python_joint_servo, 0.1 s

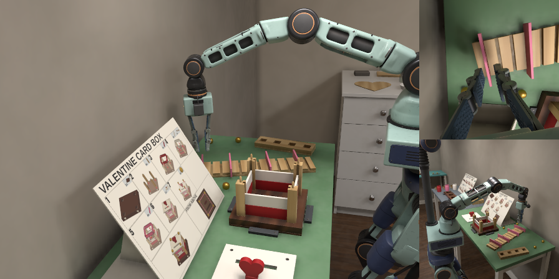R joints -3 63 22 52 -21 69 83, 676 141 930, -2 0 -100, -88 -48 2, 21. Torso joints 407. Base. Camera 125 1183 1464, 41 -82 -40, -90 -42 -6
arm.servo_j([-0.051, 1.106, 0.380, 0.913, -0.361, 1.196, 1.447])
arm.gripper.move(0.021)
torso.move(0.407)
base.move(0.000, 0.000, 0.000)

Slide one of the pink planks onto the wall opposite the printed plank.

arm.servo_j([-0.068, 1.155, 0.351, 0.886, -0.361, 1.157, 1.500])
